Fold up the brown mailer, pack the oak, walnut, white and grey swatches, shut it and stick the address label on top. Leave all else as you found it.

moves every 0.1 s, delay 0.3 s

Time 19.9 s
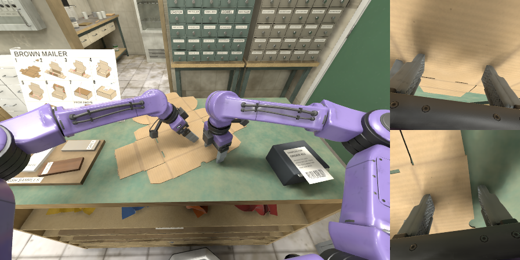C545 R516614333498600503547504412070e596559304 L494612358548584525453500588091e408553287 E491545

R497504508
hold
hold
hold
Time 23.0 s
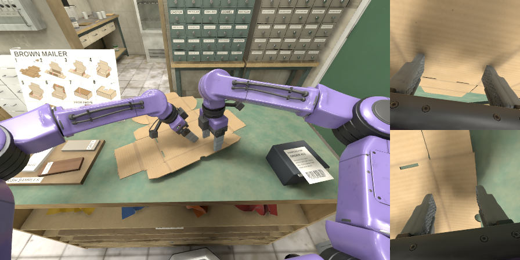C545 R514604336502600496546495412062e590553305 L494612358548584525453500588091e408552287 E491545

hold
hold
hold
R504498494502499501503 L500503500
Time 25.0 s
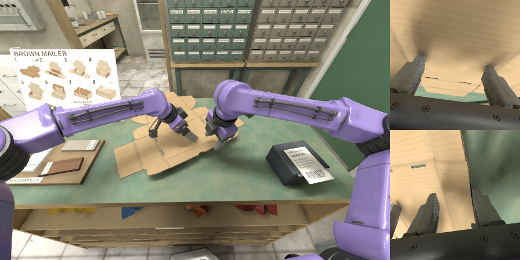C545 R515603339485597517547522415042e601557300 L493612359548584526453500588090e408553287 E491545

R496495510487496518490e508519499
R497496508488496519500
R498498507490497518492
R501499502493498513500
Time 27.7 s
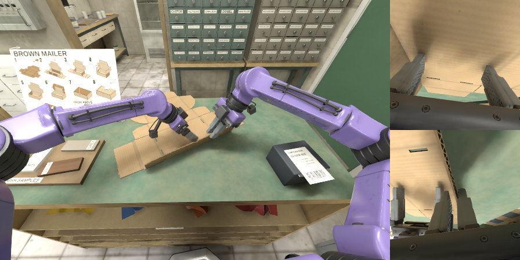C545 R513599343452587491549518414013e605566299 L493612358548584526453500588091e408553286 E491545

hold
R500502502500500500487
hold
hold
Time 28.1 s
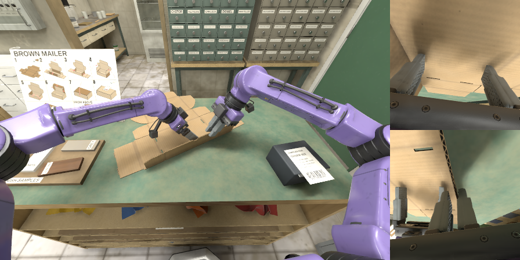C545 R512599344452587490549518415013e604566300 L494612358548584526453500588091e408553286 E491545

R500502502
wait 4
R499501503498499499500 L494494496
R499500503496499498500 L487482493498500500496
R498499504494499497500 L481470491495498498500
R497499502493500496500 L478462492492495496493
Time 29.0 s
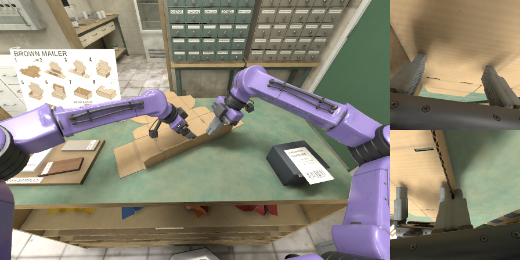C545 R512599344452587491549518415002e604566300 L494612358548584526453500588091e408552286 E491545

R497499502491500495500 L478461493487492493500
R499500503489500494500 L479460495484490491495
R501501503485500492500 L480460496481489490500e491498493
R502502503482501490500 L479460496480489490495
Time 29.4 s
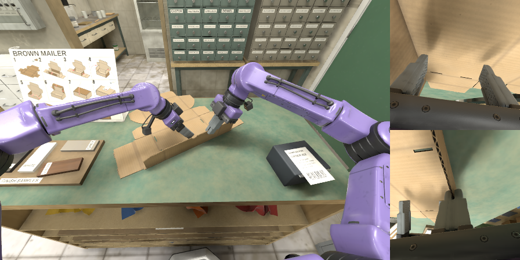C545 R511599345455588485550511414003e601564302 L488603355549584522450506587082e403549282 E491545

R503502503480501488500 L479461496480489490500
R504502504479501488500 L478463496480488490495
R503503504479501488500 L476471495480488489500
R503504504478501488500 L473481493480488489495
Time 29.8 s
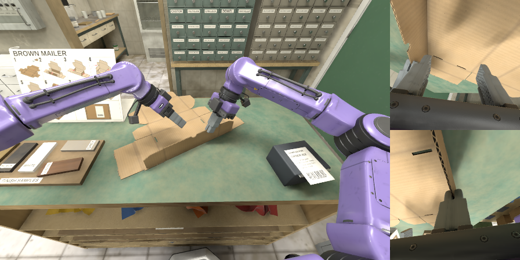C545 R512599346462588471550493414003e592561306 L481590354556582512442528576072e400547279 E491545

R502505504479501488500 L470493491480489489500
R502506504478501488500 L468502491480489490495
R502507504479501488500 L467507490480488490500
R502506504480501489500 L467508490480488490496
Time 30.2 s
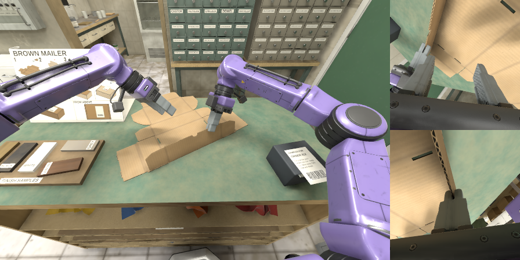C545 R513599347474583451547466418003e579559311 L473581352565576503438551559062e396547277 E491545

R501505504486500492500 L467508489480488490500e477517487
R501502501493500496500 L466508490480489489495
R503500497502500501500 L466508490481489489500
R507498492509500505500e535489493 L466507490481489489495
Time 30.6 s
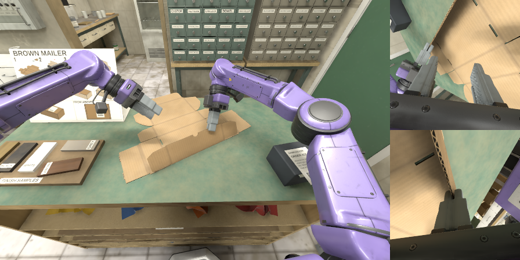C545 R513601348484572433540443429003e564559314 L462583349573568496438569537053e390551273 E491545

R511496488515500509500 L467507490481488490500
R513495485519500511500 L467507490480488490495
R514495484521500512500 L467507491480488490500
R514496484521500512500 L468508492481489490500
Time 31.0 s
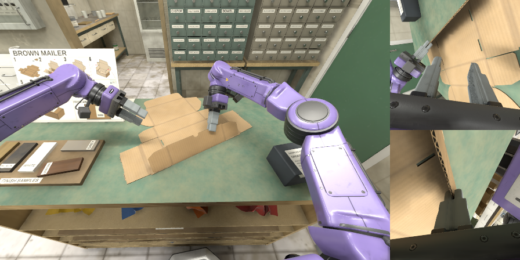C545 R514601347483573434541444427003e571557312 L451585345582557492444582513043e383557268 E491545

R516496483521500512500 L475511495484491492500
R516497482521500512500 L483516498487493493500
R516496484518500512500 L496522502492496496500
R514495488514500512500 L506526505496498498497
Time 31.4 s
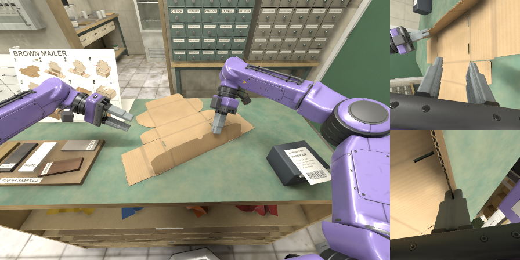C545 R519599343473584453546468417003e592555305 L441587343589546493454588487038e378561263 E491545

R511493493507500511500 L513529507
R509492497502501511500 L515529508
R507491500499501511500 L511521507
R506491501498501510500
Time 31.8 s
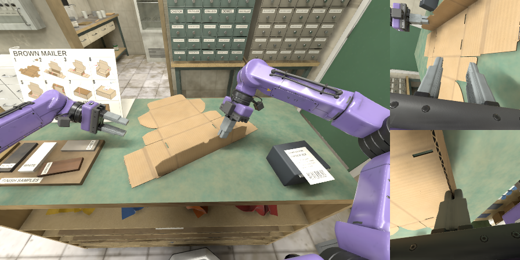C545 R523598338461587471549492413002e606559296 L439594343591541493459588477035e378564265 E491545

R504493501498500507500
R502496500499500504500
hold
hold
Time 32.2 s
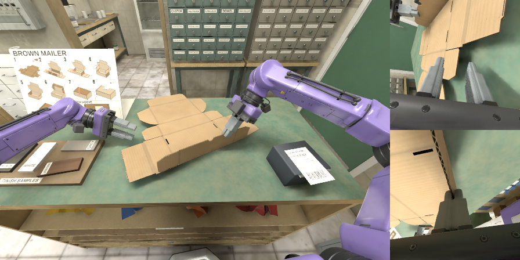C545 R526595338451582471549498413002e610561292 L442601345591541493459588477035e380565267 E491545

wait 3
R500500499
R499499498
hold
hold
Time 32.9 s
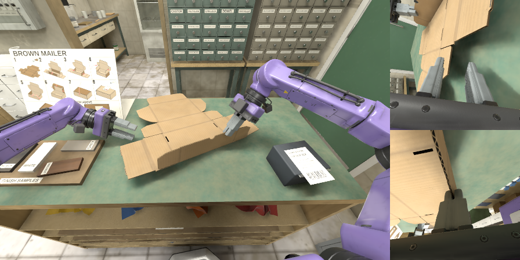C545 R526595338450582471549499413002e610561292 L442601345591541493459588477035e380565267 E491545

R500500499
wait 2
L509502505
L517503509
L524504514
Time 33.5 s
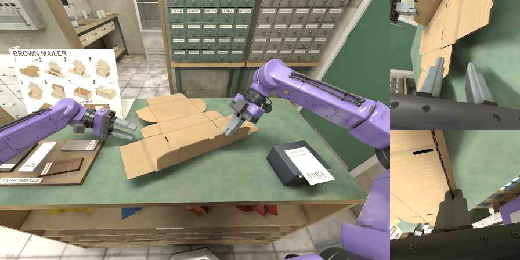C545 R526594337450582471549499413002e610561292 L442601345591541493459588477035e380565267 E491545

L526504515500500500497
R500500500499500501500 L525502515
L524500513500500500494
L520496512
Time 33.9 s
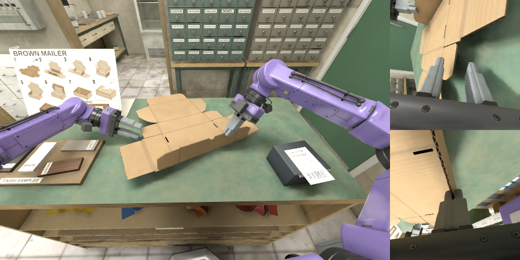C545 R526594337450582471549499413002e610561292 L448602349591541493459588477032e383565271 E491545

L517493509e509501509
L511493506
L508496503
hold
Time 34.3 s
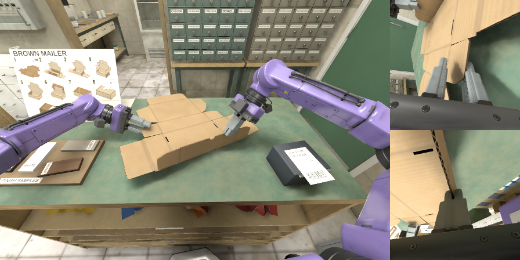C545 R526595338450582471548498412002e610561292 L455601353591541492458588477027e388565276 E491545

hold
R498499499
L502500499500500500488
hold
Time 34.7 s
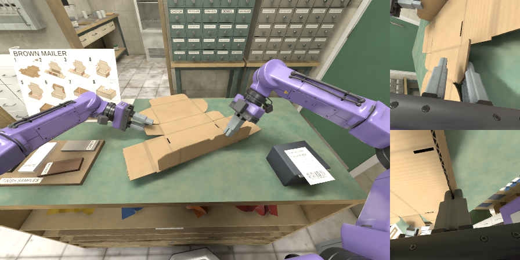C545 R526595338451582471548498412003e610561292 L456600354591541492458588477026e388566277 E491545

hold
L500500500
hold
L500500500500499499485
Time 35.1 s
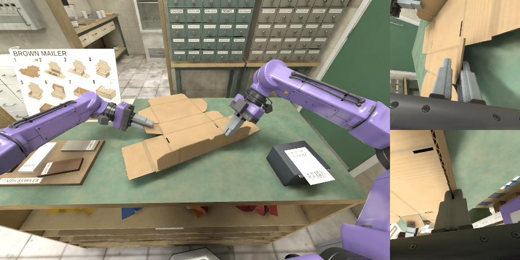C545 R526595337449581471548499412002e610561292 L457600353591541492458588477015e388566277 E491545

hold
hold
L501500500500500500500
hold
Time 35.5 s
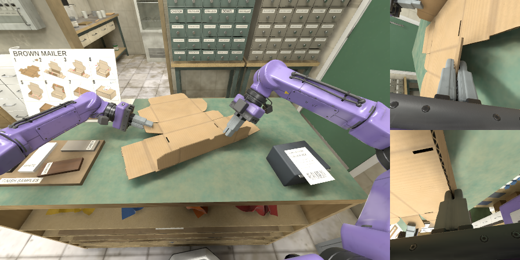C545 R526595337449581471548499412002e610561292 L457601353591541493459588477006e388566276 E491545

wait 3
R498501499501499499500 L501501499508501505500
R497503498502499497500 L501502498515502510500
R496505498502499496500 L502503496522502515500
R496505497503499495500 L502504494524502516500
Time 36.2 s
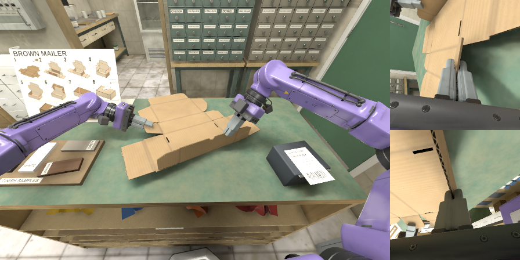C545 R526595337449581471548499412002e610561292 L457601353591542493458588478006e388566276 E491545

R496505497503499495500e497500503 L503505494526501515500
R496505498503499496500 L503507493527501512500
R496505498503500496500 L503508493528502510500
R496504498503500497500 L503508492528502509500
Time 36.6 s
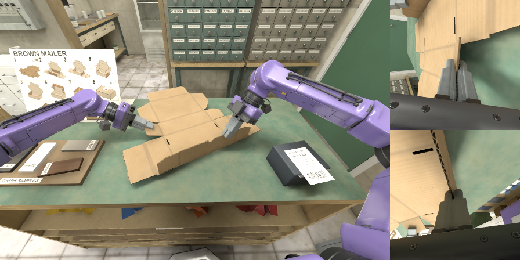C545 R525596337455585473548498412002e609560293 L457602352583556504444583499006e385560271 E491545

R496503498 L503507492529504509500
R497502498502499500500 L503504491529506508500
R498502499503499500500 L504501492528508506500
L504499493528510506500e487512484
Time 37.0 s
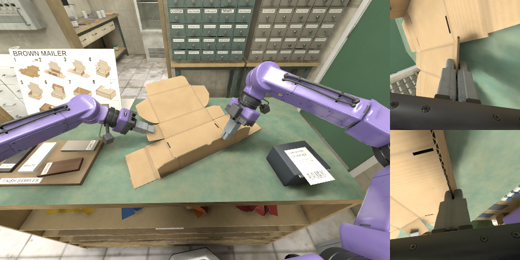C545 R524598336459588476548498412002e609560293 L458604350576561522435573524006e379559264 E491545

R499501498504499501500 L504500493527511506500
R499501498505499501500 L504500493527513507500
R500501497506499502500 L504501493526514508500
R500501497507499503500 L504501493525514509500
